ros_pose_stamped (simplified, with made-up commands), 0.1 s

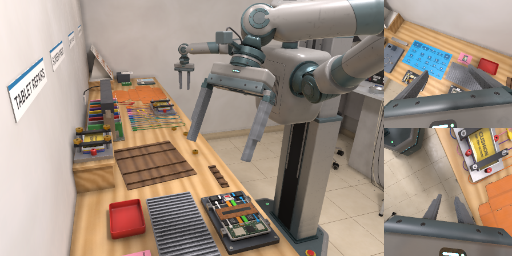R 269 -822 861, 0 1 -100, 83 -56 -1, 42. L 576 538 1104, 41 25 -88, 52 -85 0, 128. Base. Camera 783 1025 1361, -27 -88 -39, -96 29 1
right_pose: {position: {x: 0.2694, y: -0.8221, z: 0.8613}, orientation: {x: -0.884, y: -0.468, z: -0.001, w: 0.005}}
right_gripper: {position: 0.0424}
left_pose: {position: {x: 0.5763, y: 0.5380, z: 1.1038}, orientation: {x: -0.933, y: -0.262, z: -0.238, w: 0.068}}
left_gripper: {position: 0.1280}
base: {forward: 0.0000, left: 0.0000, turn_left: 0.000}

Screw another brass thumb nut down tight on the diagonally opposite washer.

right_pose: {position: {x: 0.2784, y: -0.7998, z: 0.8610}, orientation: {x: -0.846, y: -0.533, z: 0.000, w: 0.006}}
left_pose: {position: {x: 0.5763, y: 0.5381, z: 1.1036}, orientation: {x: -0.933, y: -0.262, z: -0.237, w: 0.068}}
base: {forward: 0.0000, left: 0.0001, turn_left: 0.000}
